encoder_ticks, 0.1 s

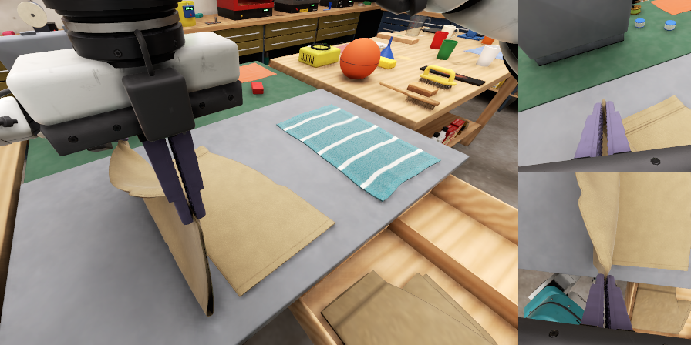R joints 115 -6 -75 86 -66 103 59, 303 103 1118, 0 0 -100, 62 -78 0, 4. L joints 98 68 -99 115 43 -75 81, 584 401 1010, 70 33 -64, 43 -90 0, 7. Torso joints 347. Base. Head 6 43. Camera 153 8 1322, 73 7 -68, 10 -100 0
3351,1975,1191,3022,1300,3215,2724,4,3162,2819,925,3356,2533,1197,2967,7,347,0,0,2048,2112,2537

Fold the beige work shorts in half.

3352,1963,1191,3014,1298,3214,2716,0,3172,2840,912,3366,2531,1197,2971,5,349,0,0,2038,2113,2537
